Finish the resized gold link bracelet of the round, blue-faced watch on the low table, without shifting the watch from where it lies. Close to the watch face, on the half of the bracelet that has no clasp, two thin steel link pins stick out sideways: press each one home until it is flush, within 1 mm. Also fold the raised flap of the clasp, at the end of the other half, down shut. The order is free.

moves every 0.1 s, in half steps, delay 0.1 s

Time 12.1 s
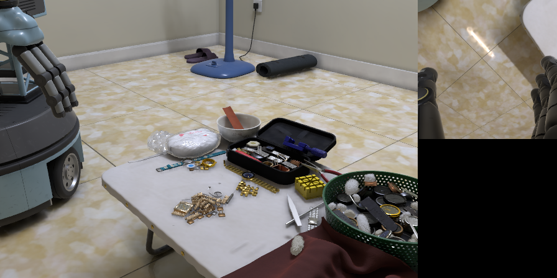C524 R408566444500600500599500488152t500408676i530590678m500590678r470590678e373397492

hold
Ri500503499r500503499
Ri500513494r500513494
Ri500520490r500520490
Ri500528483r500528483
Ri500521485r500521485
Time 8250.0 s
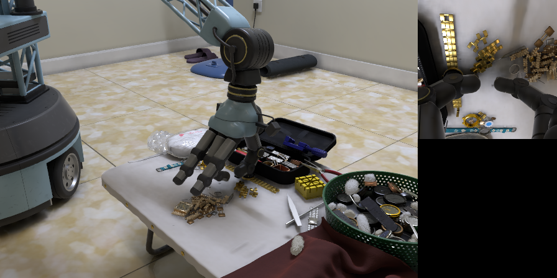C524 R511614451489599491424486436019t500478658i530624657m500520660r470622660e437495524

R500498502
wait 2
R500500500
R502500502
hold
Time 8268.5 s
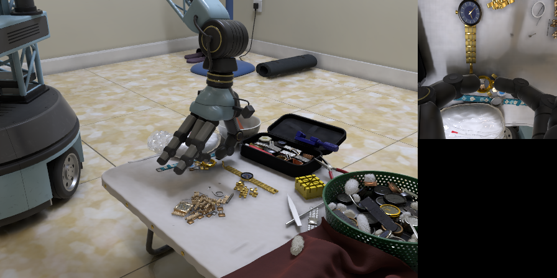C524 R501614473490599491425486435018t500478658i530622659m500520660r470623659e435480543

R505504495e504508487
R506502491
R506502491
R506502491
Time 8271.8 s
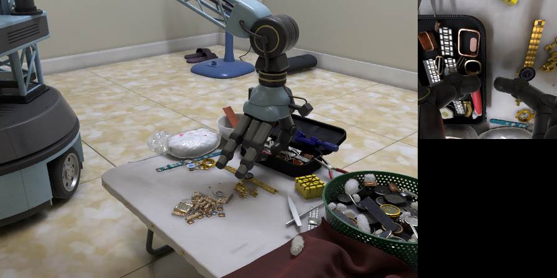C524 R534611470500600500424500435018t500478658i530622659m500520660r470623659e438500521

R498498498
hold
R497498496
hold
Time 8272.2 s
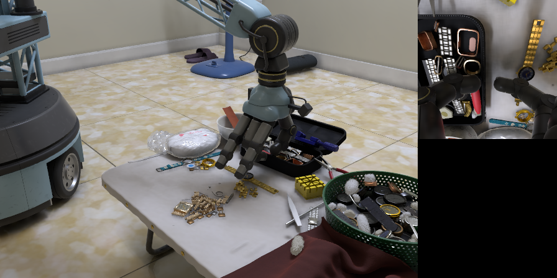C524 R533611470500600500424500435018t500478658i530622659m500520660r470623659e438500522

R498500498
hold
hold
R498498498
hold
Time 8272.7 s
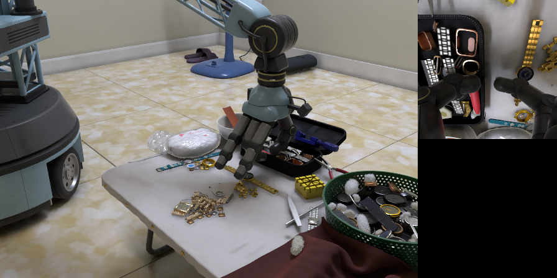C524 R533611470500600500424500435018t500478658i530622659m500520660r470623659e438500522

hold
R498500498
hold
hold
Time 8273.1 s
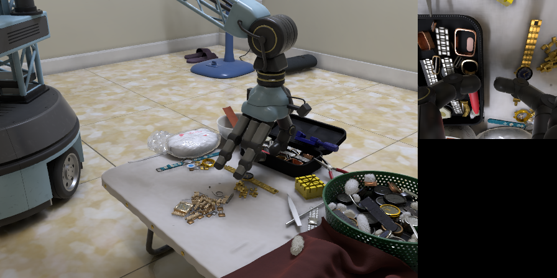C524 R532611470500600500424500435019t500478658i530622659m500520660r470623659e438500522

hold
R498500498t500501500
hold
R498500498
R498500498
R495500497
hold
R495500497t500502500
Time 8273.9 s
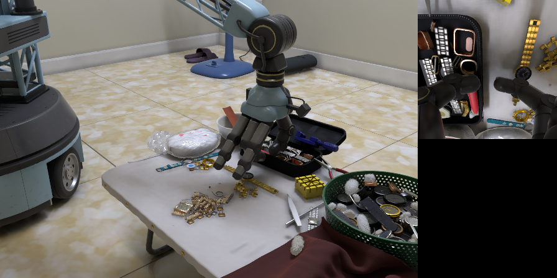C524 R532611469500600500424500435019t500477658i530622659m500520660r470623659e438499522

R495500497
R493500495
R493500493t500503499
R493502493t500504499
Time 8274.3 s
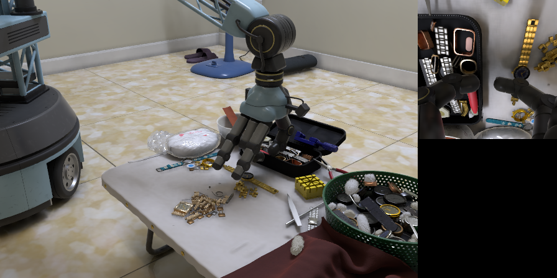C524 R531611469500600500424500435020t500477659i530622659m500520660r470623659e438498522

R493502493
R491500494
R488500492t500504499
R490500492
